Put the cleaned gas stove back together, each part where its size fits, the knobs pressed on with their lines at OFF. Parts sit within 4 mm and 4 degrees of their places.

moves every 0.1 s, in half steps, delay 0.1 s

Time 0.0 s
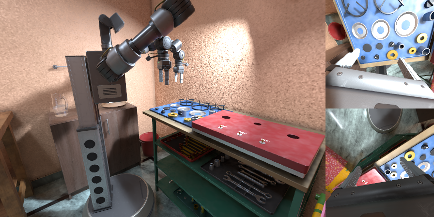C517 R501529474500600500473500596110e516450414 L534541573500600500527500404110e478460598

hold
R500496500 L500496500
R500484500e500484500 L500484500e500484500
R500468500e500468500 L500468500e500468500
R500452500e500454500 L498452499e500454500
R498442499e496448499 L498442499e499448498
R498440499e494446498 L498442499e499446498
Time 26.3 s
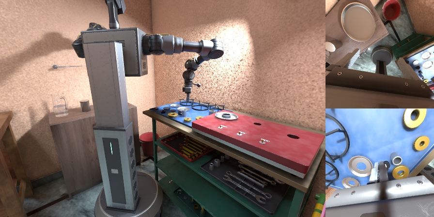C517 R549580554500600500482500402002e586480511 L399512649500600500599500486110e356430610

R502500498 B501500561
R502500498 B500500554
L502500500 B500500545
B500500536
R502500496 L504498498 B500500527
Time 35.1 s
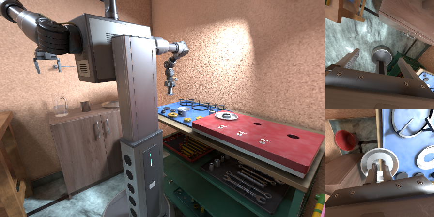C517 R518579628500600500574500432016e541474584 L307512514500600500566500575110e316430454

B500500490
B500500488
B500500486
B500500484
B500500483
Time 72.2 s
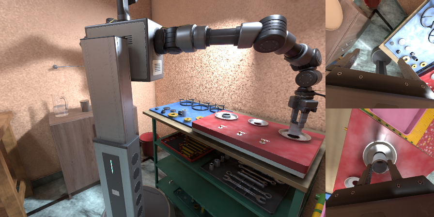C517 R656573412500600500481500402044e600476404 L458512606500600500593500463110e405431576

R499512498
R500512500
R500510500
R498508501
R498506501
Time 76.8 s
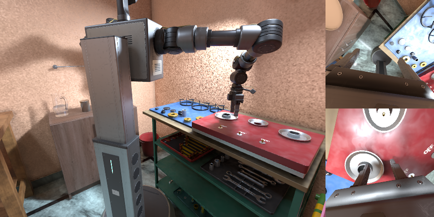C517 R602577471500600500490500401058e606479420 L458512606500600500593500463110e405431576

R395500613500494500500
R396498614501494502500
R394502615501494502500
R394504615500494500500
R394504615500494500500e473516671
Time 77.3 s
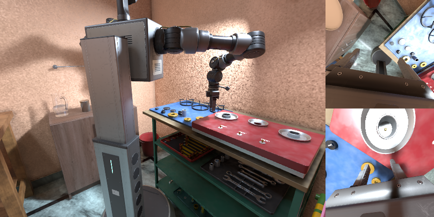C517 R577577498500600500495500400058e608484456 L458512606500600500593500463110e405431576

R393504613e458508670
R395502613501496502500e443492665
R395504613e429494657
R401506606500496500500
R410512596
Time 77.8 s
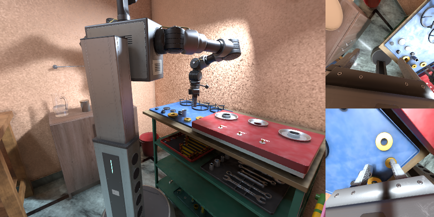C517 R555578522500600500498500400058e598484488 L458512606500600500593500463110e405431576

R435518570
R463526538
R486522514
R497514503
hold
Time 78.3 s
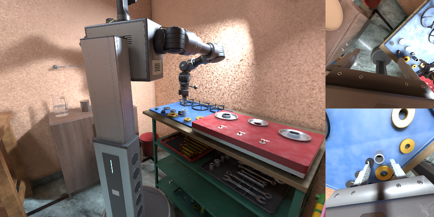C517 R541583537500600500499500400058e586488506 L458512606500600500593500463110e405431576

hold
hold
R501516502
R503534501
R504552500
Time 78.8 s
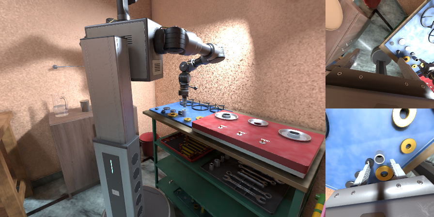C517 R541584537500600500499500400058e586489506 L458512606500600500593500463110e405431576

R502554499
R500544500
R499530498500500500469
R500514500
hold
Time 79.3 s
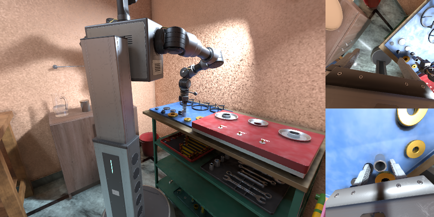C517 R541594537500600500499500400058e584496505 L458512606500600500593500463110e404431576

hold
hold
hold
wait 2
R501476497
R508454493e512464498
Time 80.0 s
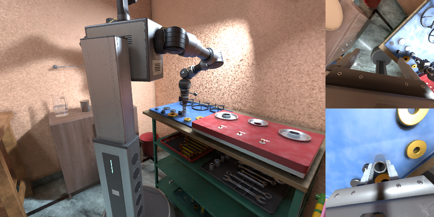C517 R541595537500600500499500400035e584497505 L458512606500600500593500463110e405431576

R528440477
R551442453
R577444428
R595450412
R607454404500500500500
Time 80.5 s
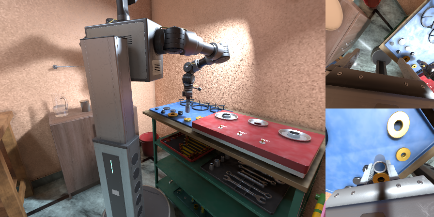C517 R550583530500600500499500400035e593487497 L458512606500600500593500463110e405431576

R607456404e566460357
R605456404e552462354
R603456405e539464350
R604458403e527470346
R606464402
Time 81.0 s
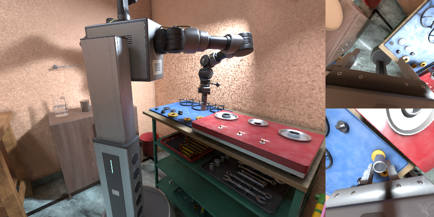C517 R577571505500600500499500400035e609477455 L458512606500600500593500463110e404431577

R608474401
R611482402
R612490400
R610496400
R610498400
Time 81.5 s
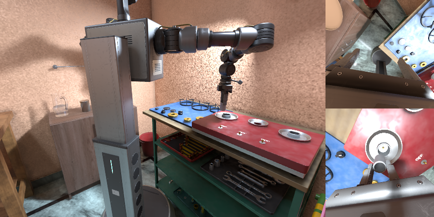C517 R603566481499600500499500400035e607476423 L458511605500600500593500463110e404431576

R610498400
R610498400
R609500403
R593510418
R570522437
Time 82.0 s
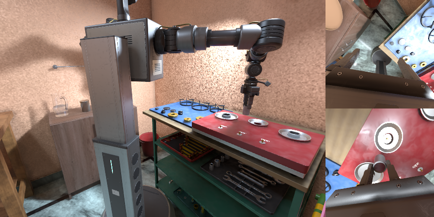C517 R626566460499600500499500400035e602477409 L458511605500600500593500463110e404431576

R542532463
R520534484
R506526498
R500514500
R499504503
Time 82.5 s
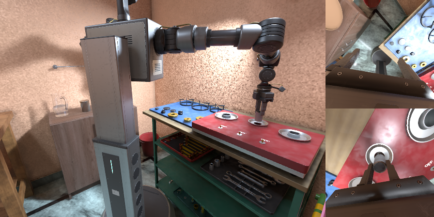C517 R636573451500600500499500400035e602477408 L458512606500600500593500463110e405431576

hold
hold
hold
R500502500
R500506500
R502510499
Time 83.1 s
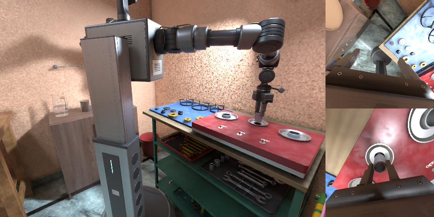C517 R636574452500600500499500400035e602477409 L458512606500600500593500463110e405431576

R502512499
R500512500
R500510500
R501508502
R501506502
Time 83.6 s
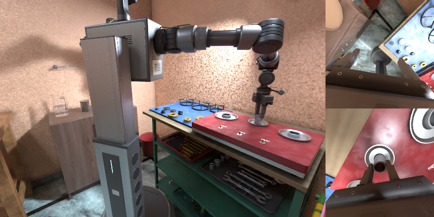C517 R637577452500600500499500400035e603478410 L458512606500600500593500463110e405431576

R498506501
R499506498
R499506498
R500506500
R500508500
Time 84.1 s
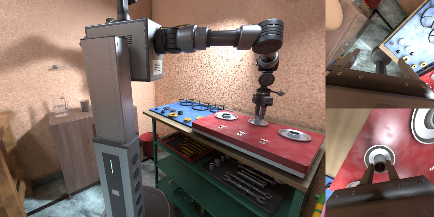C517 R637578452500600500499500400035e603478411 L458512606500600500593500463110e405431576

R500510500
R500512500
R500512500
R500512500
R500512500
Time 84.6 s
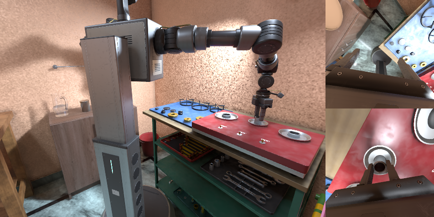C517 R637581452500600500499500400035e604478412 L458512606500600500593500463110e405431576

R500514500
R500514500
R500512500
R500512500
R500512500
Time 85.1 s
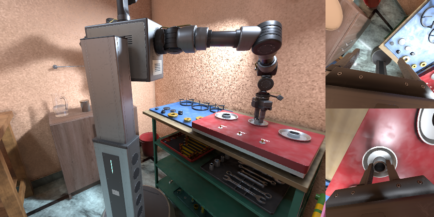C517 R637584452500600500499500400035e604479414 L458512606500600500593500463110e405431576

R500512500
R500508500
hold
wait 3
R500500500500500500515
hold
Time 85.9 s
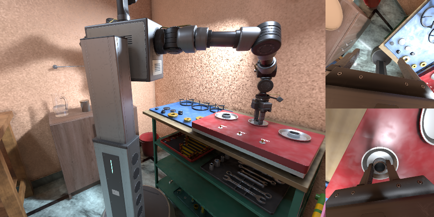C517 R637586452500600500499500400035e604479415 L458512606500600500593500463110e405431576

hold
hold
R498490501
R496470501
R487454511
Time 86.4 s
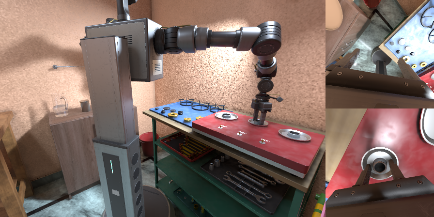C517 R637585452500600500499500400050e604479414 L458512606500600500593500463110e405431576

R469452527
R444464549500500500510
R416480572
R400492592500500500521
R390498600
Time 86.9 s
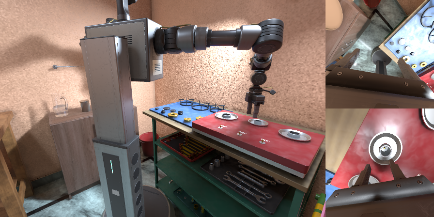C517 R625577462500600500499500400067e604478414 L458511605500600500593500463110e405431576

R388500600500500500512
R388500598
R386500599501500502504e520508604
R388500598
R389502598
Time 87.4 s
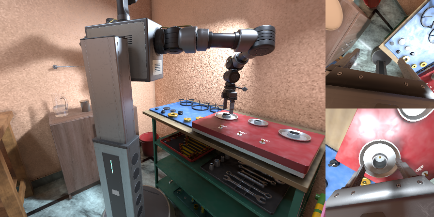C517 R599577485501600500499500400087e609480435 L458511605500600500593500463110e405431576

R389508598
R391516595
R399524590e479526641
R417532570e476522616
R447534546
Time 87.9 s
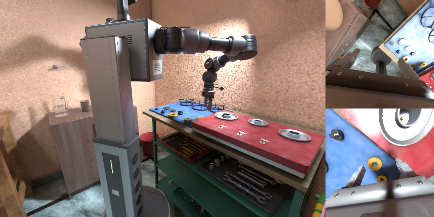C517 R574580507500600500499500400087e606485467 L458512606500600500593500463110e405431576

R474528523
R491518505
R498508501
hold
hold
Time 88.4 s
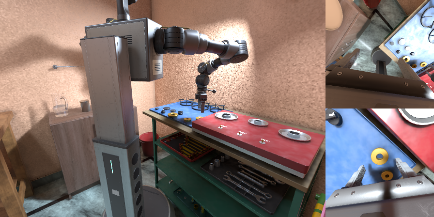C517 R568585512500600500499500400087e605488472 L458512605500600500593500463110e405431577

hold
R500518500
R502536499
R501552497
R502556499
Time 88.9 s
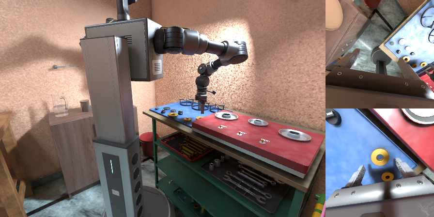C517 R568588512500600500499500400087e604489472 L458512606500600500593500463110e404431577

R500560500
R500558500
R500544500
R499528498500500500470
R500514500
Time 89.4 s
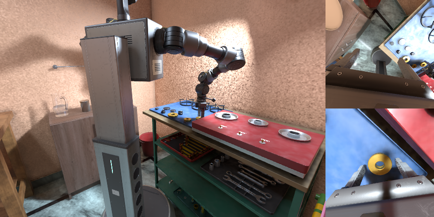C517 R569602512500600500499500400087e602498474 L458512606500600500593500463110e404431577

hold
hold
hold
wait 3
R500476500
R501450497
